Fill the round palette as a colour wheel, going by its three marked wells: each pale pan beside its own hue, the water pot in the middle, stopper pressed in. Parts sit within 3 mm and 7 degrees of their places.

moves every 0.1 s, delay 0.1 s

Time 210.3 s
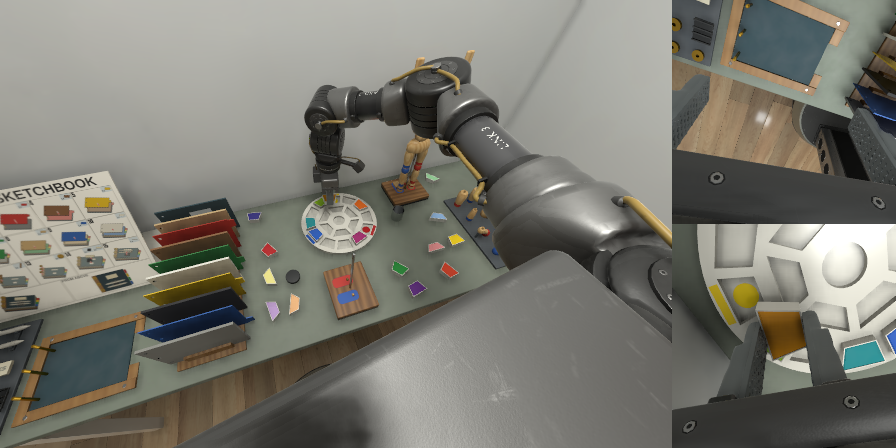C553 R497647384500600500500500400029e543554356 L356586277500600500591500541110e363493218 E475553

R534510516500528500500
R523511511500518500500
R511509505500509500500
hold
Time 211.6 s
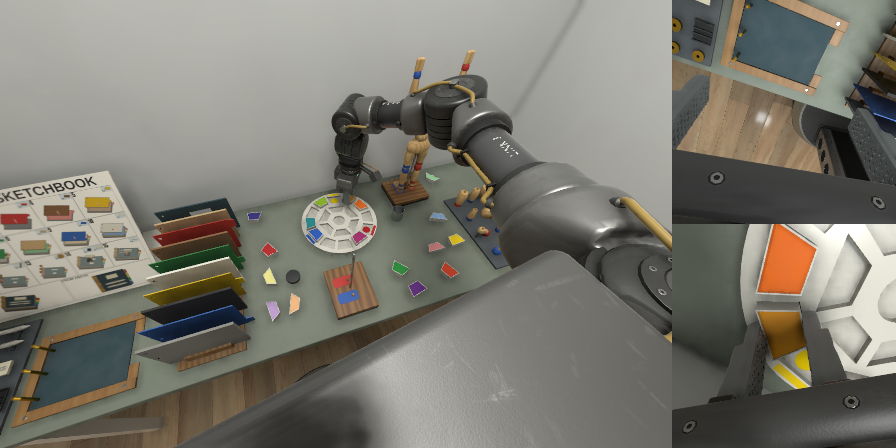C553 R510656390500600500465500406029e553561356 L356586277500600500591500541110e363493218 E475553

hold
R500501500500500500510
R500501500500500500508
hold
R500500500
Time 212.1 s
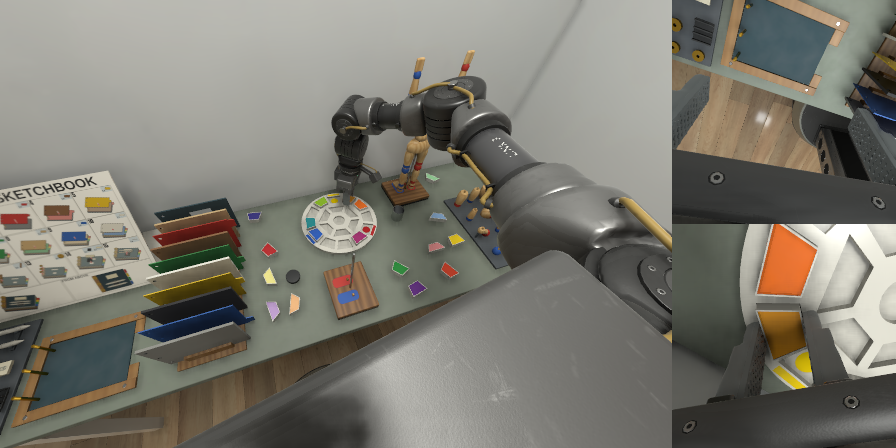C553 R510656391500600500465500406037e553561356 L356585277500600500591500541110e363493218 E475553

R500498499
R501490498
R504483493500501500504
R511480480500502500500
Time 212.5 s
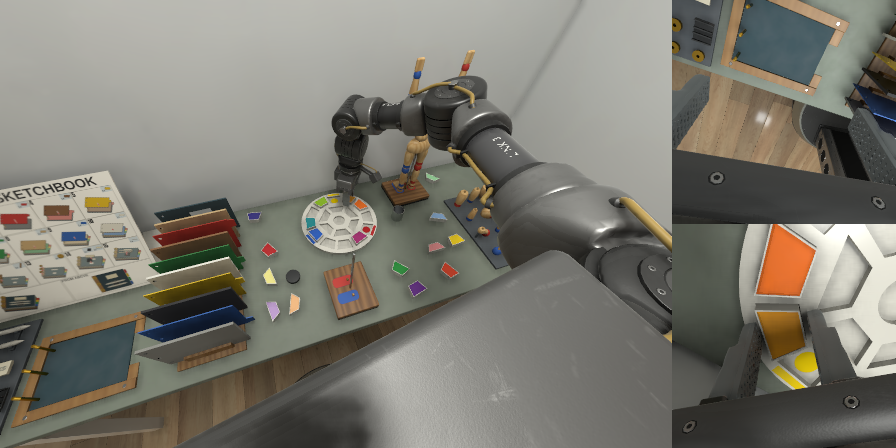C553 R510655390500600500465500406037e553561356 L357586277500600500591500541110e363493218 E475553

R519483465500504500500e540485499
R526488452500505500500e545484498
R529491446500506500500e546488495
R530494442499506500500e544495493
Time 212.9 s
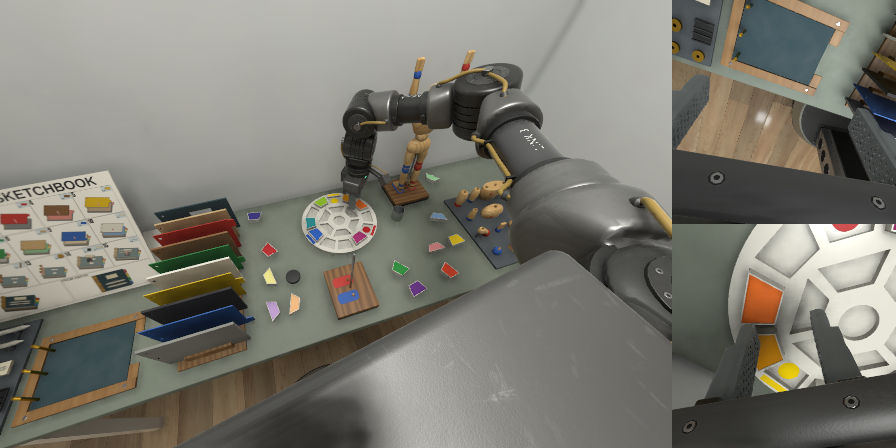C553 R514649381500600500462500408041e566555356 L357586277500600500591500541110e363493218 E475553

R530496442499506500500e542501491
R530499443499506500500e536499491
R531502442499506500500e529495492
R531505442499506500500e525496492
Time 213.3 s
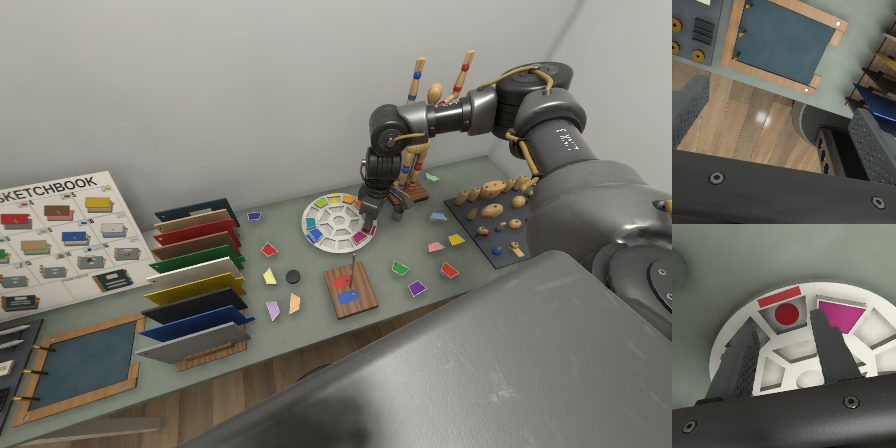C553 R527647358500600501454500411041e582554353 L356586277500600500591500541110e363493218 E475553

R530506442499506500500
R527507447499506500500
R524509453499505500500
R518511466500504499500
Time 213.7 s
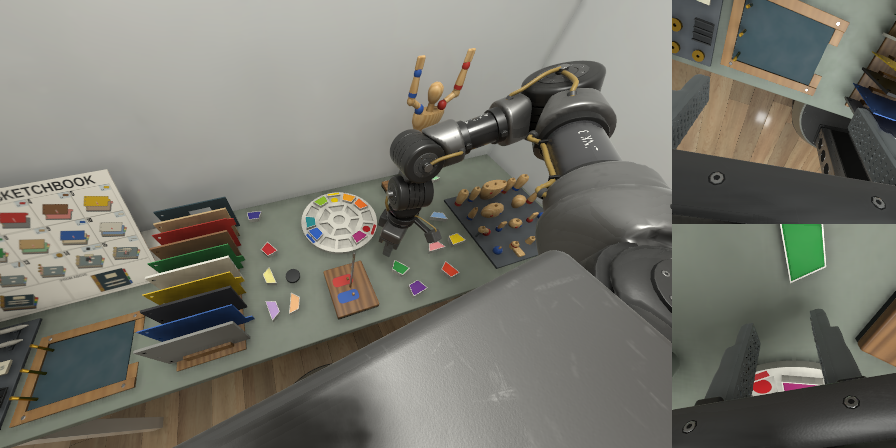C553 R538648336500600500447500415041e591554350 L357585277500600500591500541110e363492218 E475553

R512511478
R506508489
R502503496499500500500
hold
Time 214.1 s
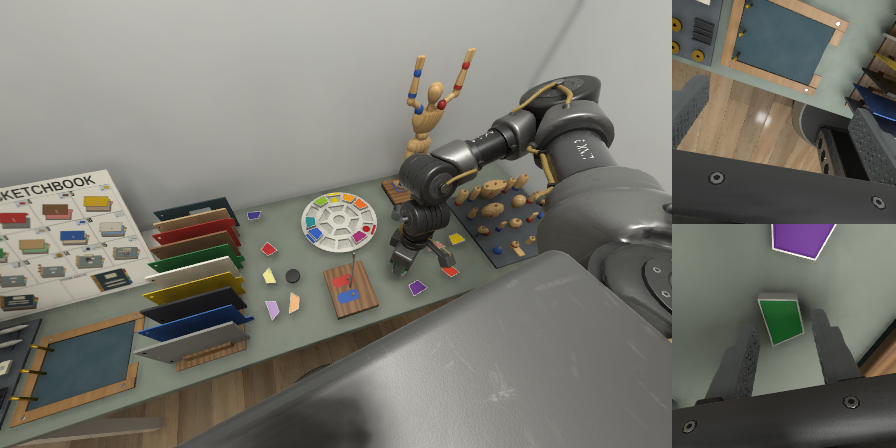C553 R543652326500600501444501417041e593558349 L356585277500600500591500541110e363492218 E475553

hold
R499501501
R499504503
R499509502
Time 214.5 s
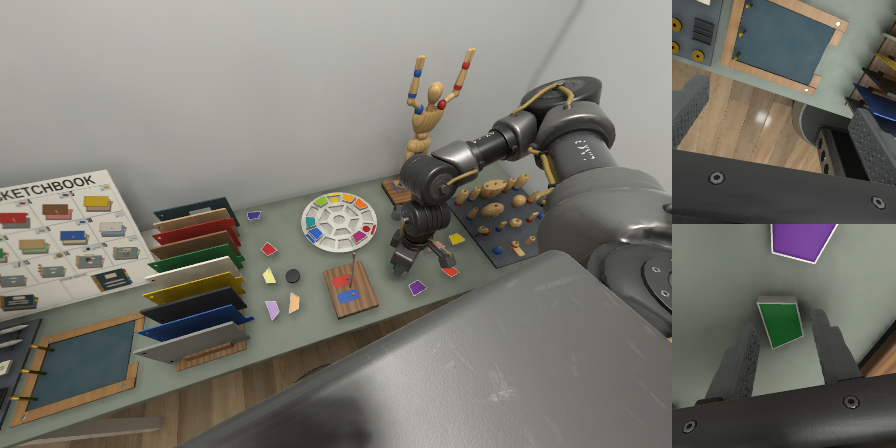C553 R543652326500600500444500417041e593558348 L356585277500600500591500541110e363492218 E475553

R500513501
R500512500
R500508500500500500485
hold
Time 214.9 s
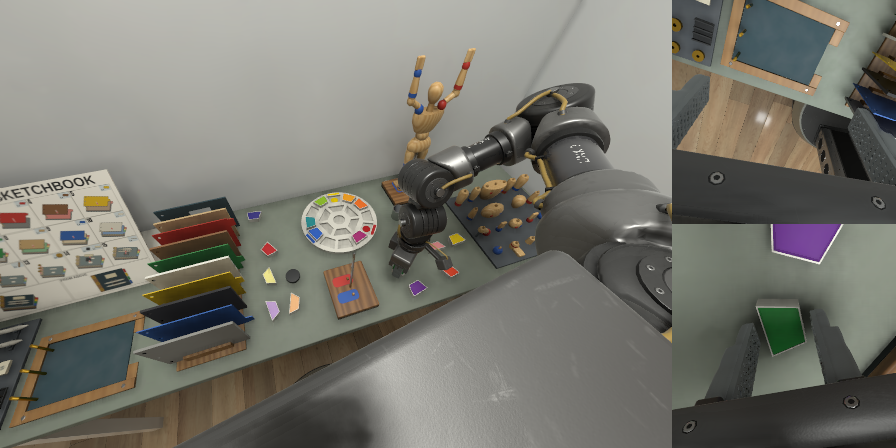C553 R543656327500600500444500417041e593561348 L356585277500600500591500541110e363492218 E475553

R500501500
hold
hold
hold
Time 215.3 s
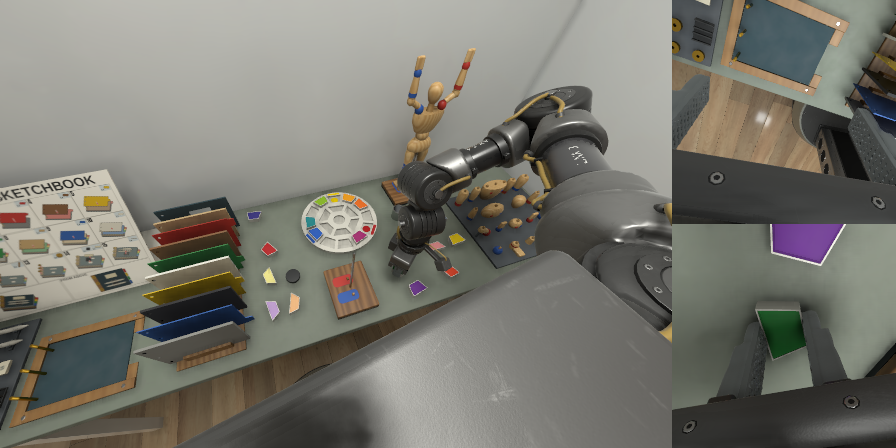C553 R543657327500600500444500417029e593562348 L356585277500600500591500541110e363492218 E475553

R500499500500500500495
R498491501500499500500
R495481504500496500500
R483477514500486500500e485480507
R471479523500476500500e475478511
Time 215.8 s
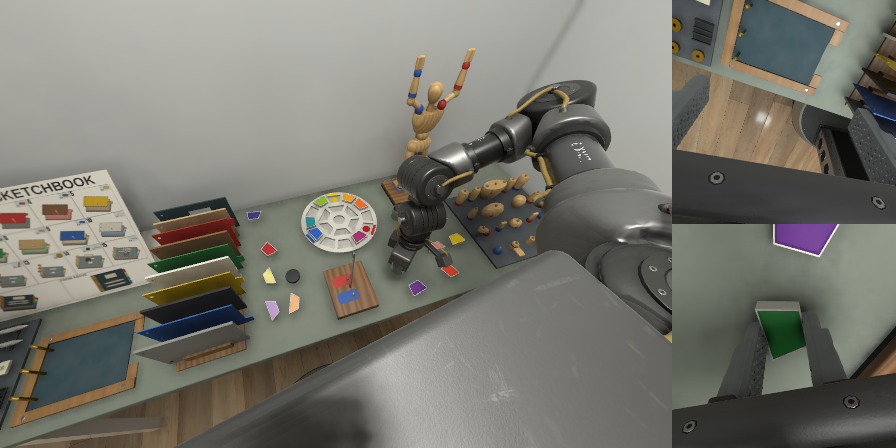C553 R542652328500600500447500415029e593560349 L356585277500600500591500541110e363492218 E475553

R460484532500467500500
R455488536500463500500
R453490539500461500500
R453492539501461500500
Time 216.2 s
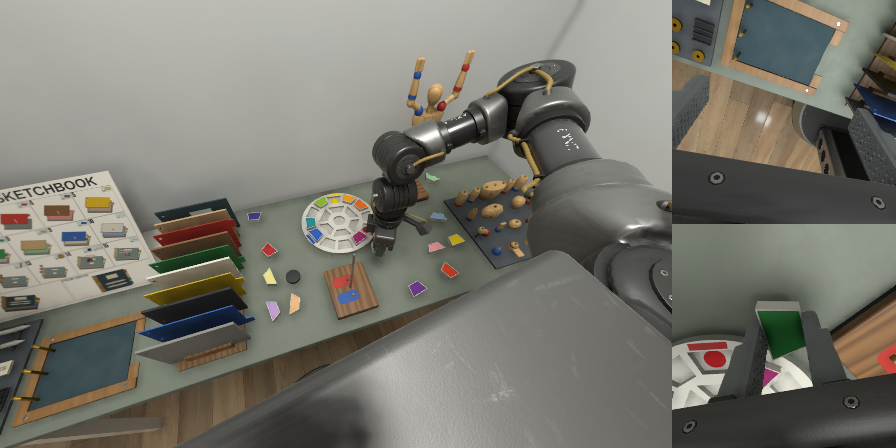C553 R527648340500600499487500401029e582554353 L357586277500600500591500541110e363493218 E475553

R453494538501461501500
R452496538501460501500e457493506
R452499538500460500500e453493505
R453502538500460500500e450493502
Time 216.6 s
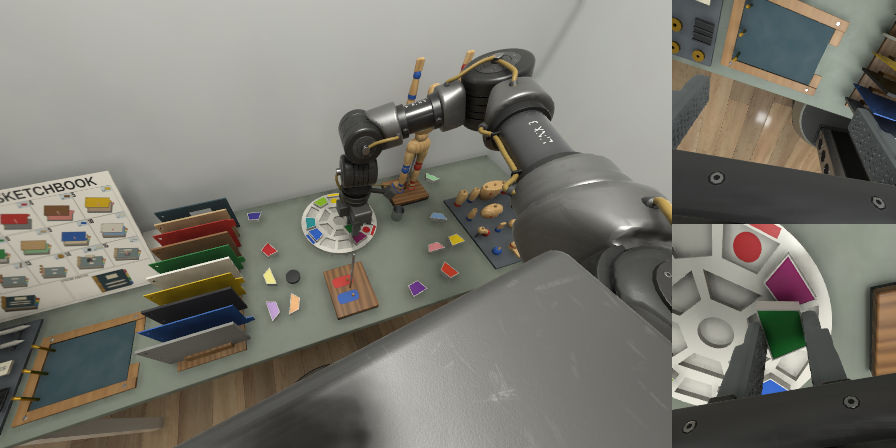C553 R509645355500600500538500407029e566551356 L356585277500600500591500541110e363493218 E475553

R453504538501460500500
R453505538501461501500
R456506535501463501500
R462508531501467501500
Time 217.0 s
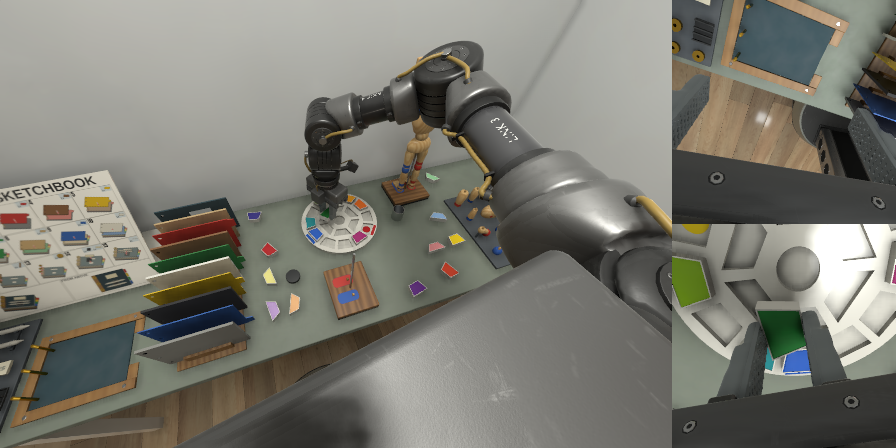C553 R491647369500600499578500438029e546549356 L357585277500600500591500541110e363493218 E475553

R473511523501476500500
R482512516501484500500
R492509508
hold
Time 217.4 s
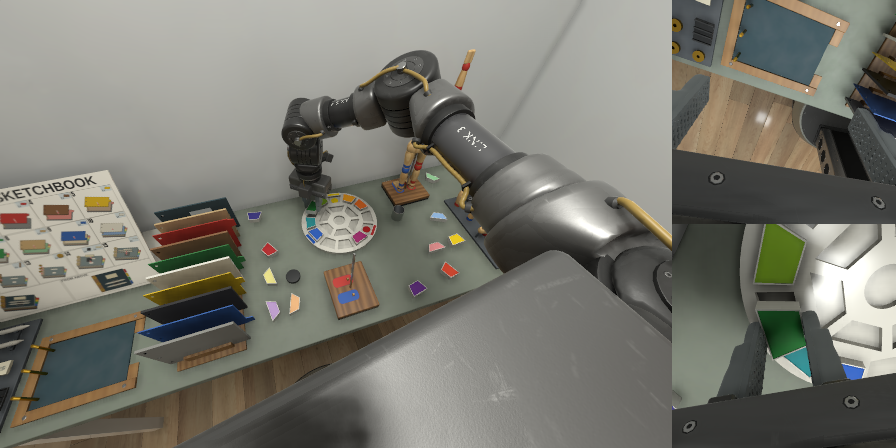C553 R481650377500600500593500464029e530552353 L357585277500600500591500541110e363493218 E475553

hold
R501500499500500500500
hold
hold
R500504500
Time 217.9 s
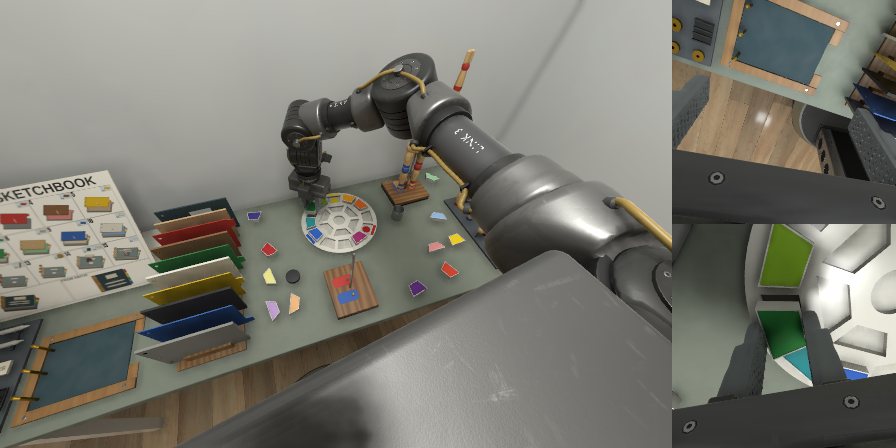C553 R481651377500600500593500464029e529552353 L356585277500600500591500541110e363493218 E475553

R500509499
R501512499500499500500
R500512500
R500508500
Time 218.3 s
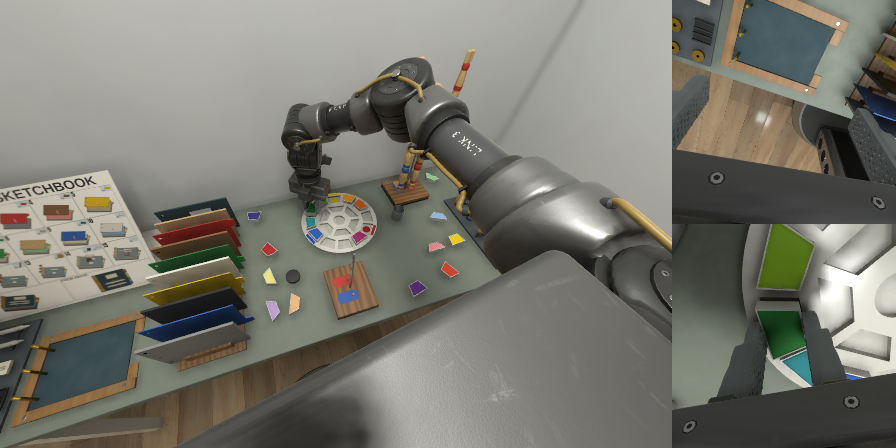C553 R481654377500600500594500465029e529554353 L356585277500600500591500541110e363493218 E475553

hold
hold
R501501500500500500510
R501501500499500500508
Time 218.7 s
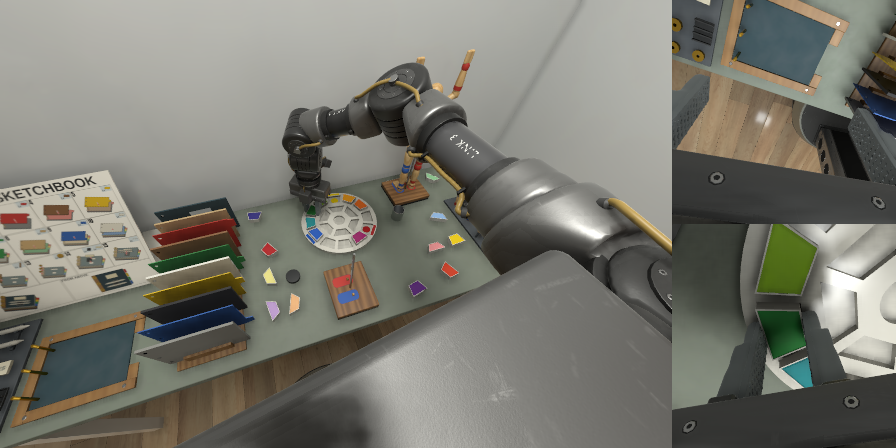C553 R481656377500600500594500465029e528556353 L356585277500600500591500541110e363493218 E475553

hold
R500500500
R499497499
R498489498501498500500
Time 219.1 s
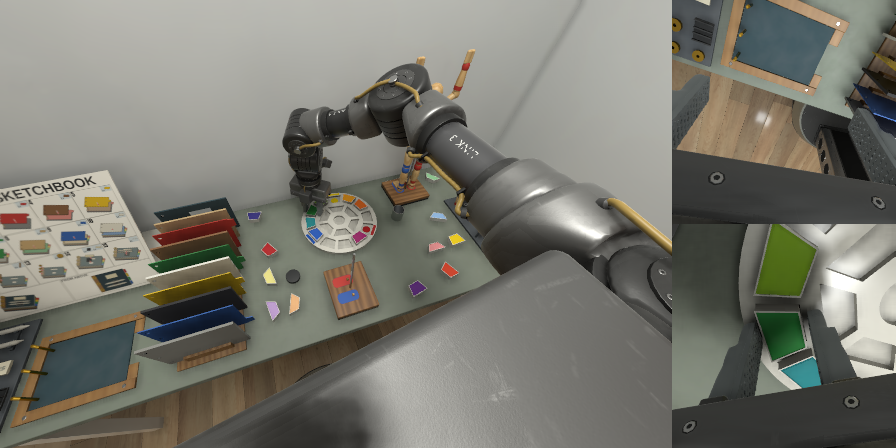C553 R481656377500600500594500465037e528556352 L357585277500600500591500541110e363493218 E475553

R495481494501494500504
R485480483500483500500
R475485470500471500500e482479494
R466491459500462500500e473483490
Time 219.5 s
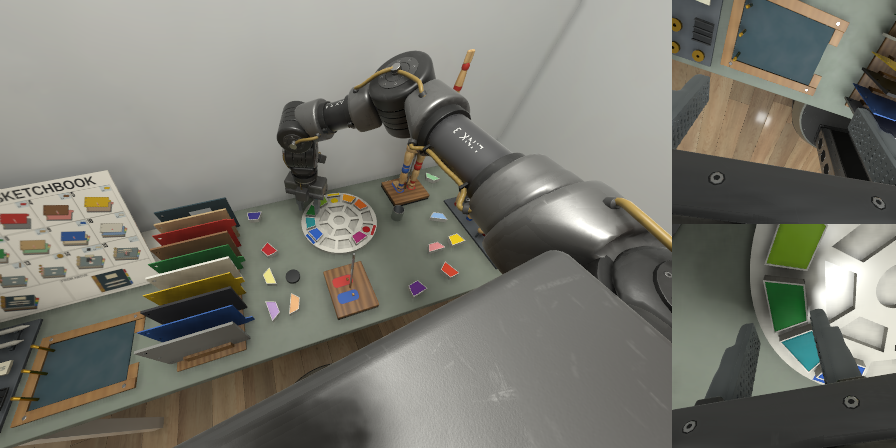C553 R477650373500600500598500479041e528552352 L356585277500600500591500541110e363493218 E475553

R463494455500457500500e468484487
R461499453500455500500e464490484
R462501454500455500500e463493482
R464505457500459500500
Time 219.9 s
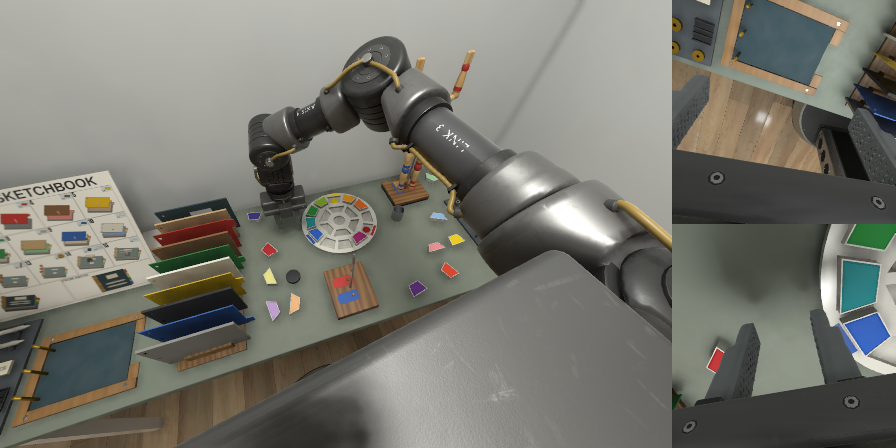C553 R463649357500600500594500534041e517546348 L357586277500600500591500541110e363493218 E475553

R469507462500464500500
R476509472500473500500
R485510481500482500500
R493508491500491500500
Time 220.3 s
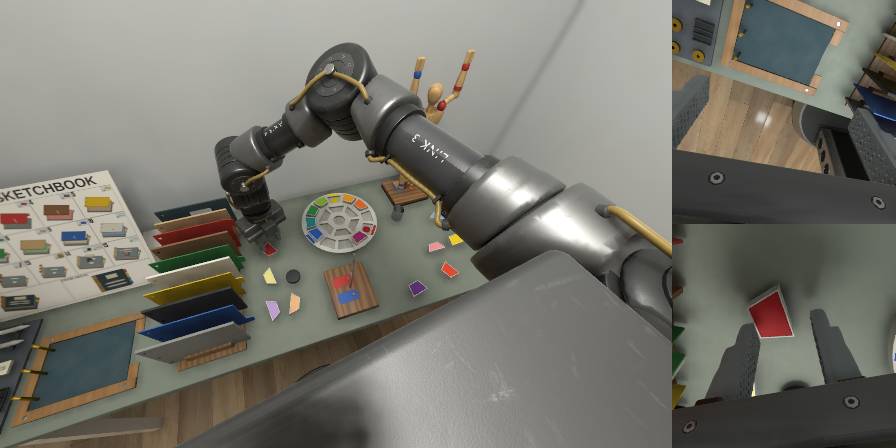C553 R452651343500600500570500571041e504546341 L357585277500600500591500541110e363493218 E475553

hold
hold
hold
hold
R499507501
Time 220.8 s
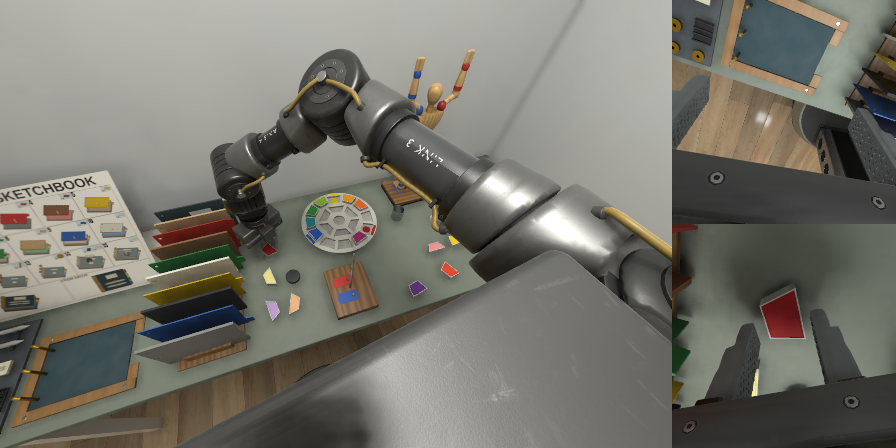C553 R451653342500600500566500575041e501547339 L356585277500600500591500541110e363493218 E475553

R499513501499500500500
R499515501e498516500
R500509501500500500485e501514502
R500505500
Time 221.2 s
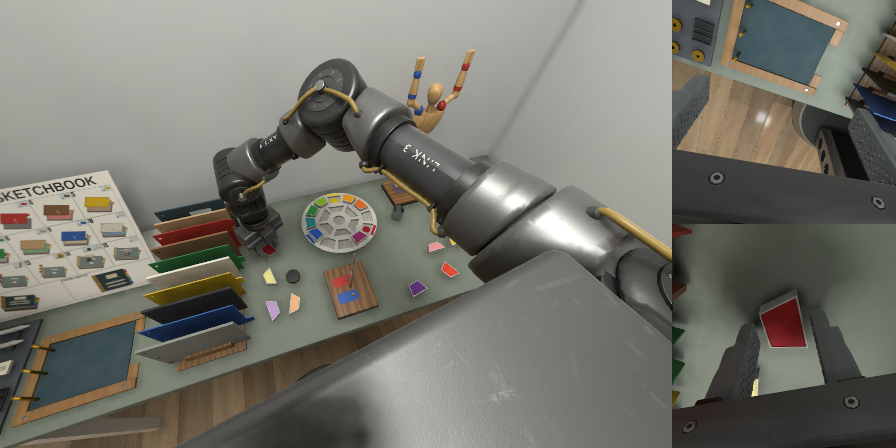C553 R450656342500600500566500575041e501550339 L357585277500600500591500541110e363493218 E475553

hold
hold
R501498500
R503490501500501500500
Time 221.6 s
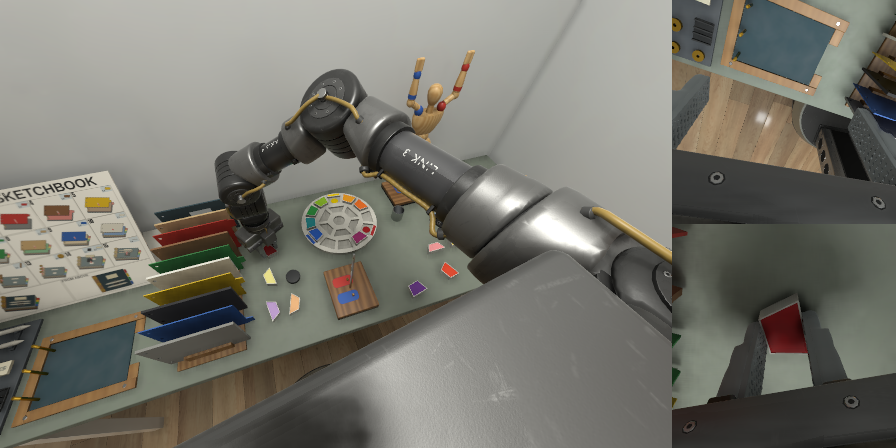C553 R450658342500600500567500575029e501553339 L356586277500600500591500541110e363493218 E475553

R507480502500503500495
R522476506500511500500
R539478511500519500500
R555483515499526500500
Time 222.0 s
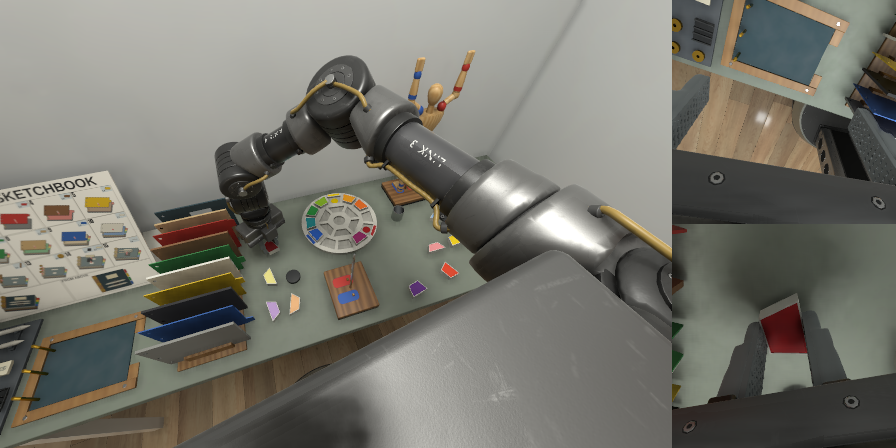C553 R453652343500600500570500571029e505548342 L357586277500600500591500541110e363493218 E475553

R562486517499529500500
R564491517499530500500e563493523
R565494517500530499500e562495518
R564497517500531499500e562496514
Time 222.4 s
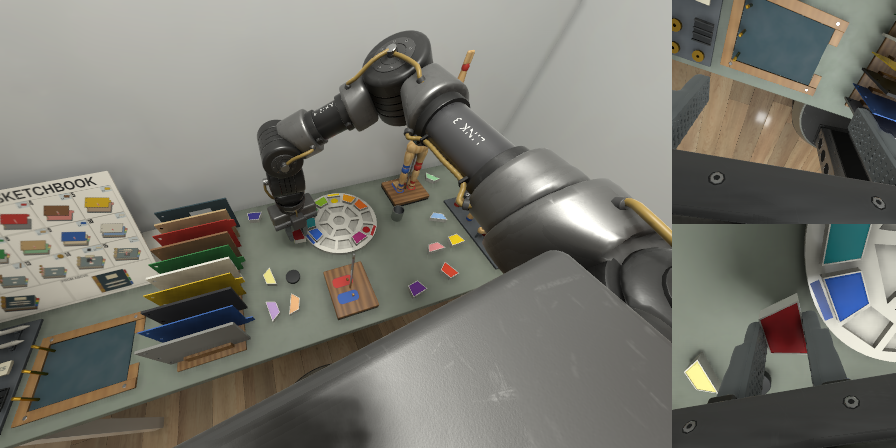C553 R475646349499600500591501541029e527545352 L356585277500600500591500541110e363493218 E475553

R564499517500531499500e562499510
R564502518500531500500e563502506
R565506517500530500500e562506502
R560508516500528500500e558505499
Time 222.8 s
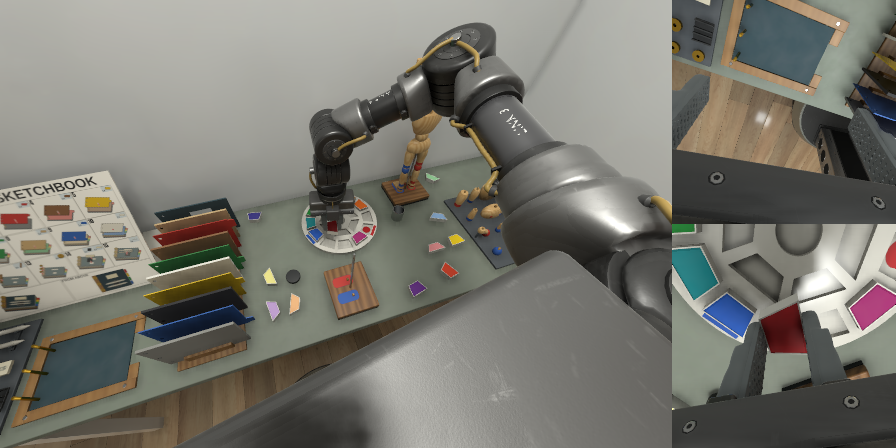C553 R500646355500600500600500502029e552544356 L357585277500600500591500541110e363493218 E475553

R552509513500524500500
R538510511500518500500
R524512507500512499500
R511508504
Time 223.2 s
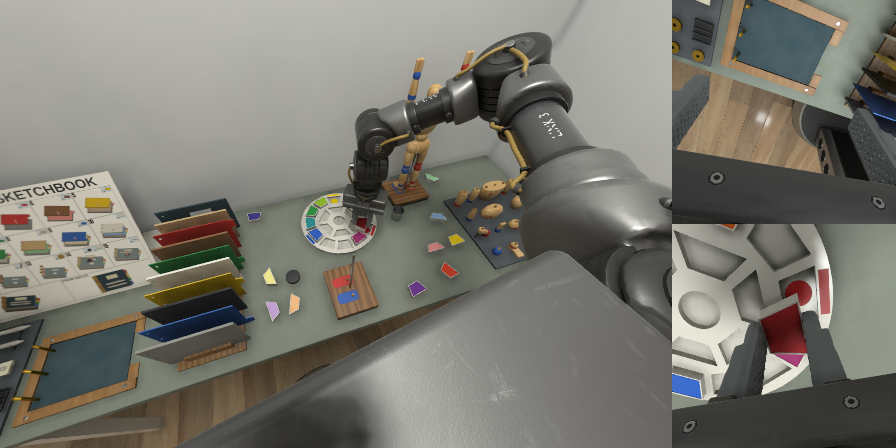C553 R520650361499600500595501470029e571547355 L356586277500600500591500541110e363493218 E475553

R504504501
R501500500500500500500
hold
hold
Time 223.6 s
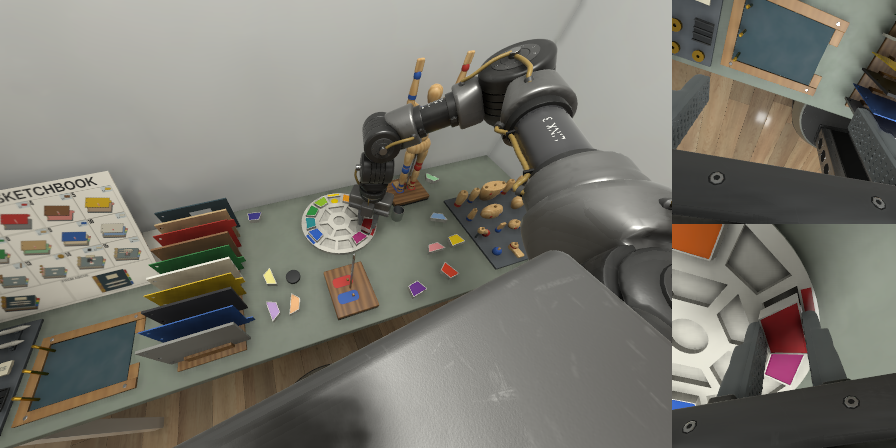C553 R523652361500600500594500465029e573548355 L357586277500600500591500541110e363493218 E475553

R500504500
R500509500
R500512500
R500511500
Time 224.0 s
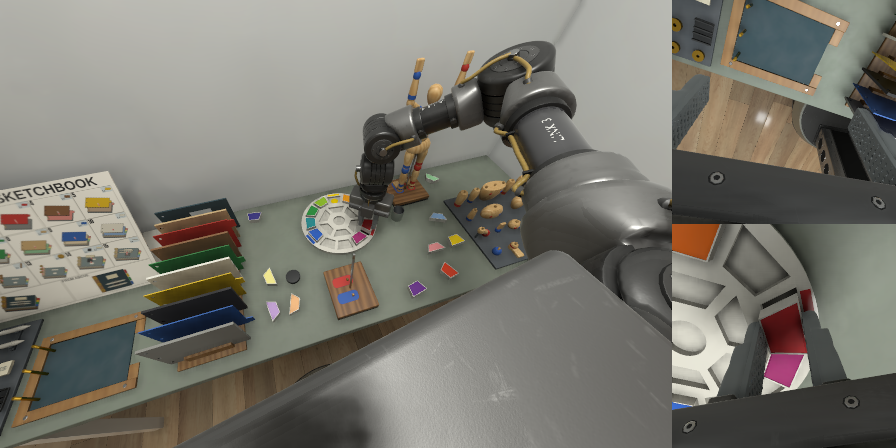C553 R523653361500600500594500465029e573549355 L356586277500600500591500541110e363493218 E475553

R500508500
hold
hold
hold
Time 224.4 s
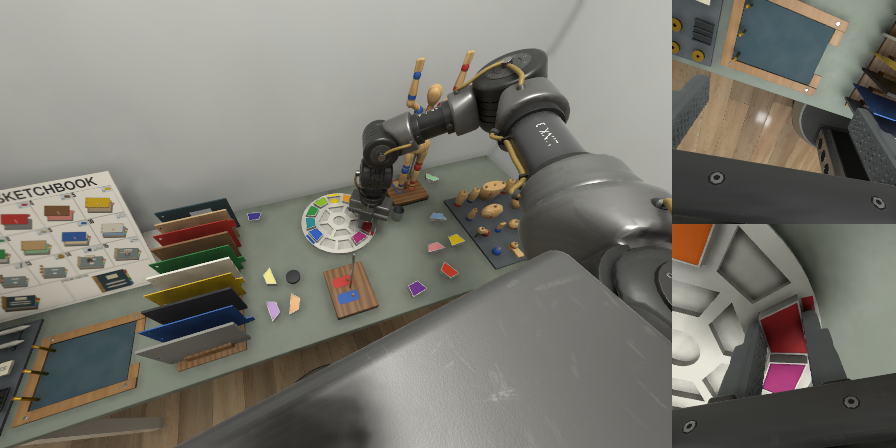C553 R523656362500600500594500465029e572551355 L356586277500600500591500541110e363493218 E475553

R500500500501500500510
R500500500501500500508
hold
hold
R500498500
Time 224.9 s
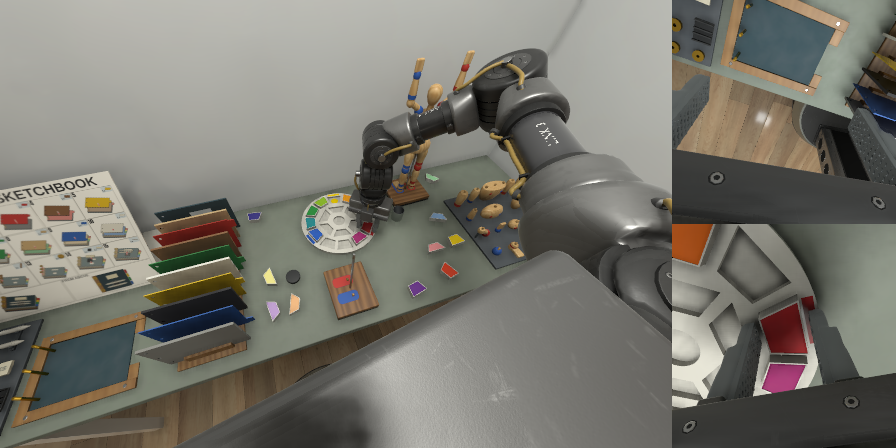C553 R523656361500600501594500465037e572551355 L356586277500600500591500541110e363493218 E475553

R503491499500501500500
R509482498500504500504
R526480496502510500500
R545483493503516499500
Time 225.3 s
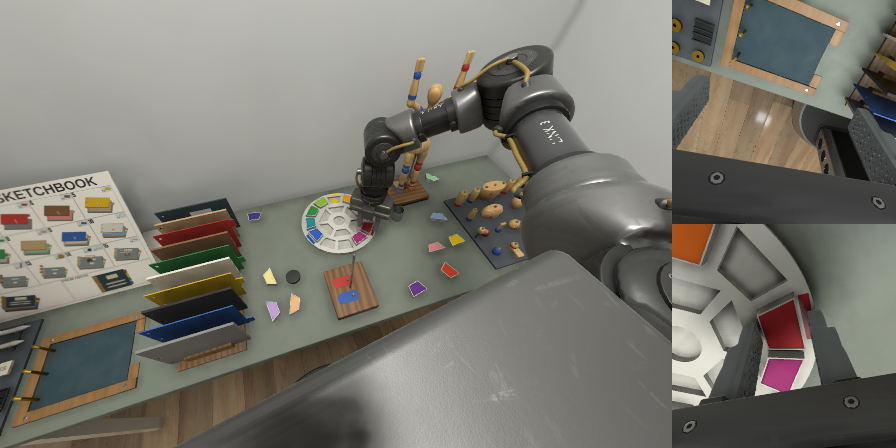C553 R524654361500600501593500464037e574549355 L357586277500600500591500541110e363493218 E475553

R561488490504522498500e554491483
R568491489504525497500e555492479
R570495488504526496500
R570498488503526496500
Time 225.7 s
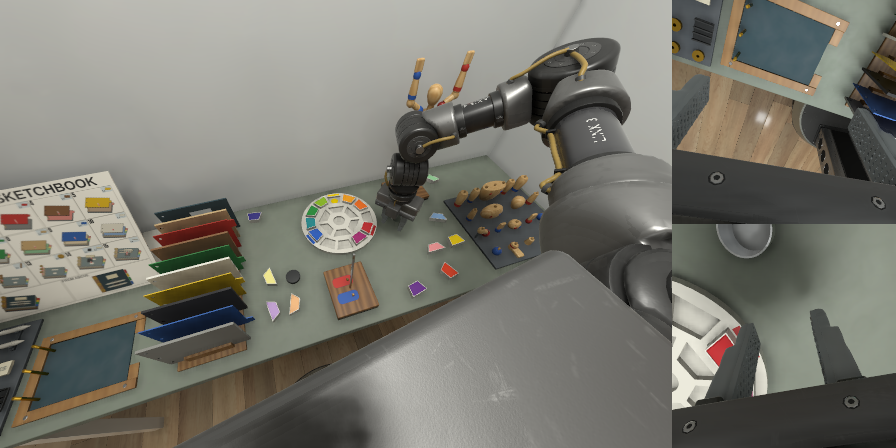C553 R544648358503600505581501441041e593546349 L356586277500600500591500541110e363493218 E475553

R570501487503526496500
R570504487503525496500
R564507488502523496500
R557509489502521496500
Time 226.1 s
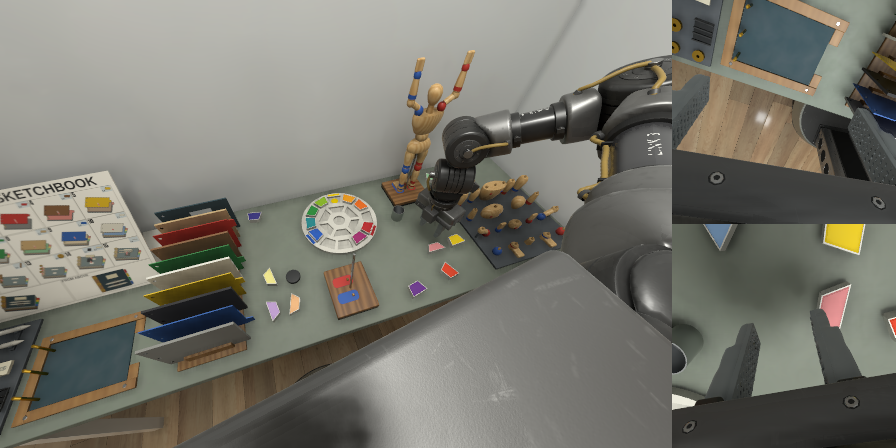C553 R570648353510599507556501417041e614547337 L356586277500600500591500541110e363493218 E475553

R543510492501516496500
R528510495501510497500
R513507498
R505503499500502499500
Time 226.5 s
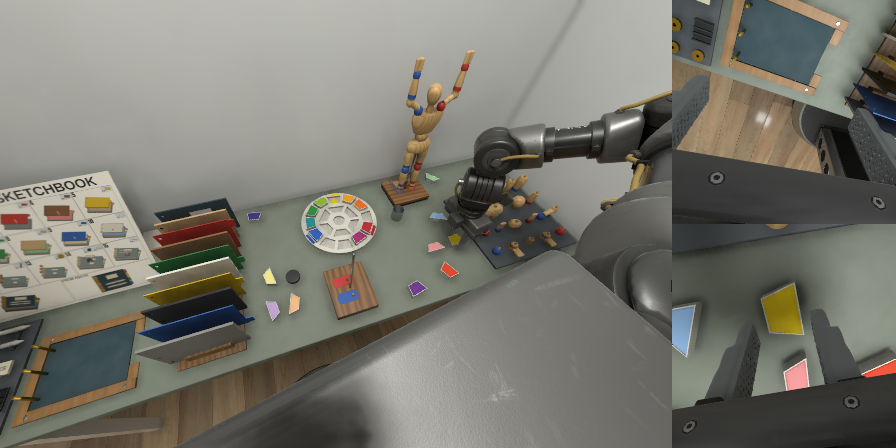C553 R587651350515599506538500407041e624551327 L356585277500600500591500541110e363493218 E475553

hold
R500500500500500500500
hold
hold
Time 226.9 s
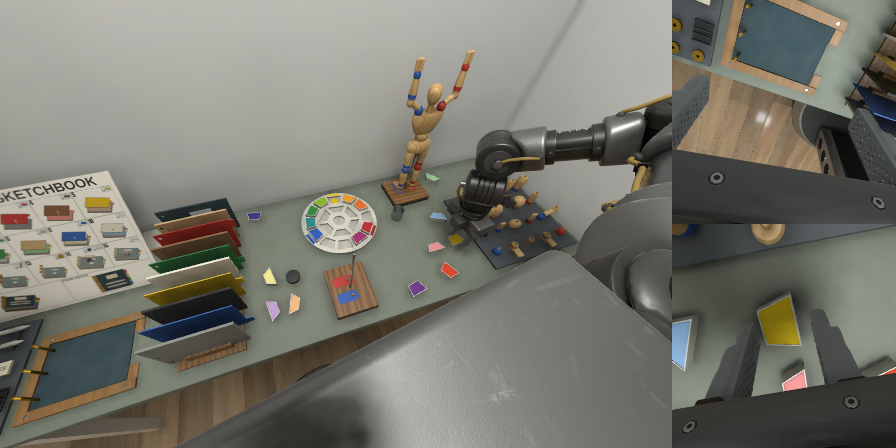C553 R589652350516598506535500406041e625551326 L356586277500600500591500541110e363493218 E475553

hold
R498501502
R498503504500499500500
R498508504
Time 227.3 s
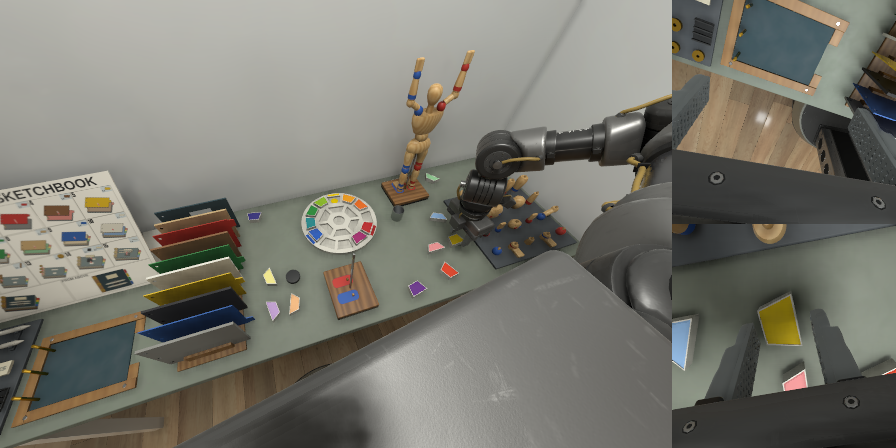C553 R589652350516599506535500406041e625551327 L356585277500600500591500541110e363493218 E475553

R499513502e497509502
R500512501e498509501
R501509500500500500485e499508500
Re500504499
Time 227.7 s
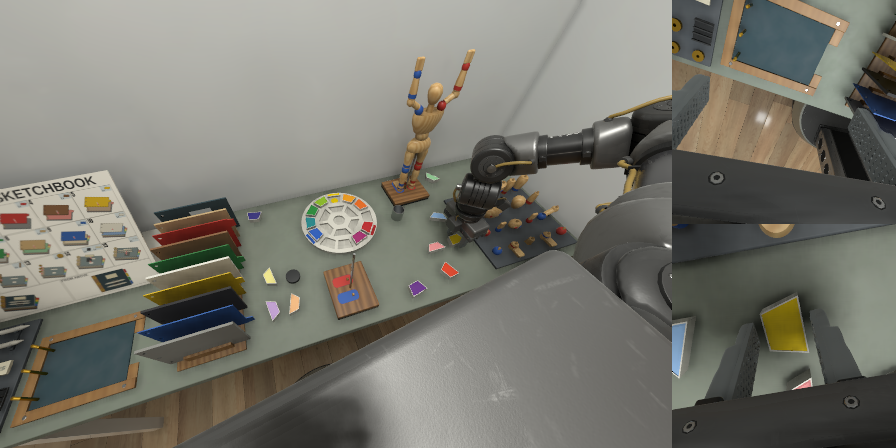C553 R589656351516598506536500407041e624554328 L356585277500600500591500541110e363493218 E475553

hold
hold
R499498500
R498490501500498500495
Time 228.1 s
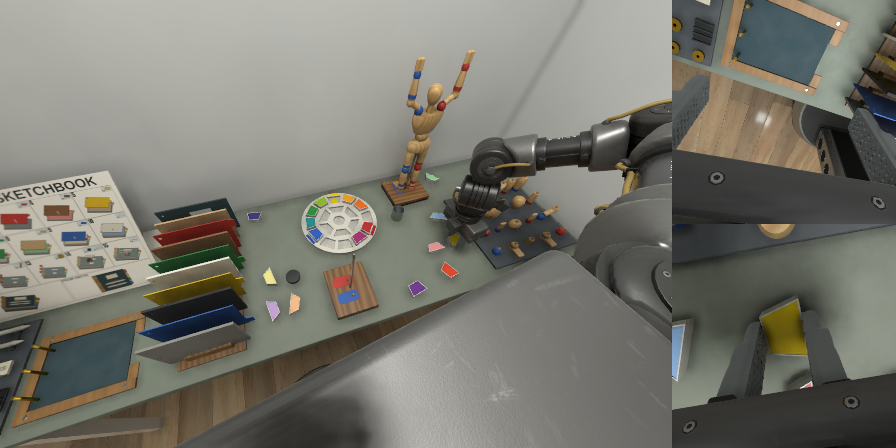C553 R589657351516598506536500407029e624555328 L356585277500600500591500541110e363493218 E475553

R494481502500495500500
R483478508500484500500
R470480515500472500500
R458484521500462500500
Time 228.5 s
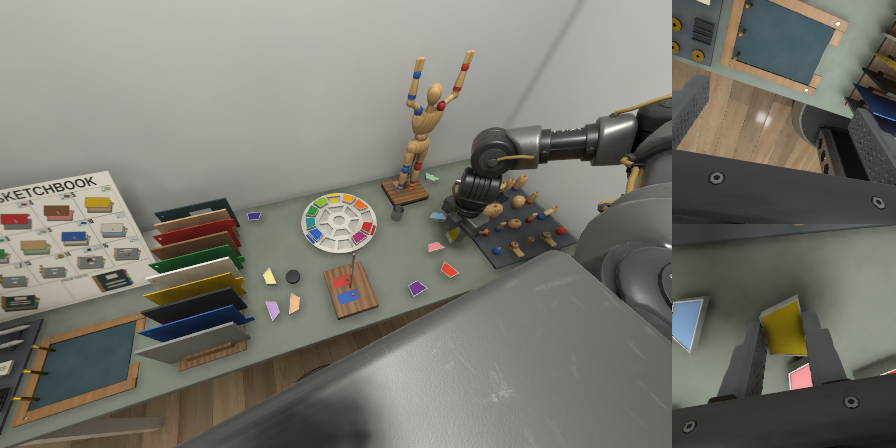C553 R585651353515599508548500412029e624553328 L356585277500600500591500541110e363493218 E475553

R453488523500458500500
R451490523500455500500e471492524
R450491523501454500500e471490522
R451491522501455500500
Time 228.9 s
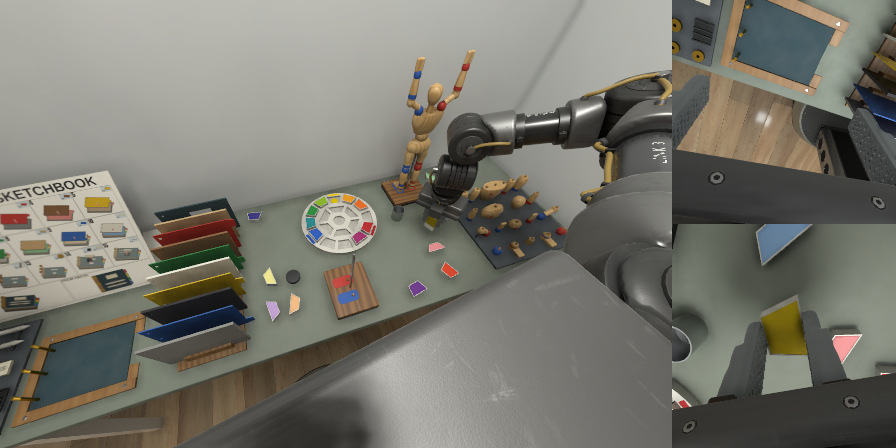C553 R567646361509599515587500451029e614550336 L357585277500600500591500541110e363493218 E475553

R450492522500455501500
R450494522500455500500
R451495522500455500500
R451496521500455500500
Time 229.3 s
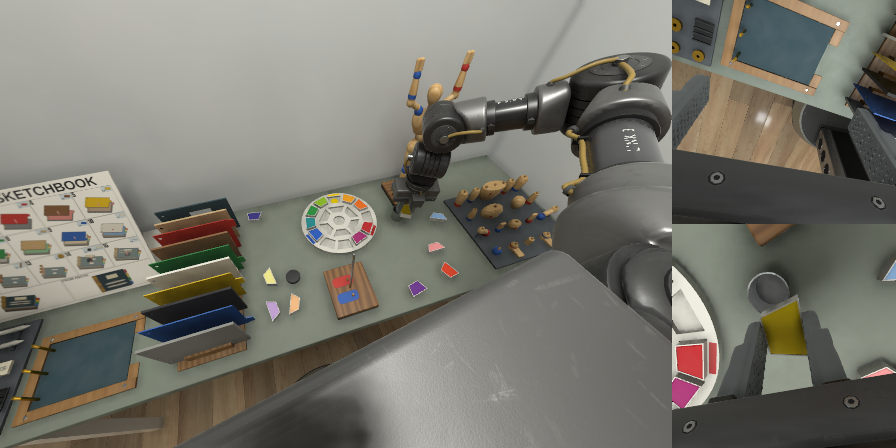C553 R549644370499598517600500508029e603548344 L356586277500600500591500541110e363493218 E475553

R450496521500454501500e467494515
R451498521500454501500
R451499521501454501500
R451500520500454500500
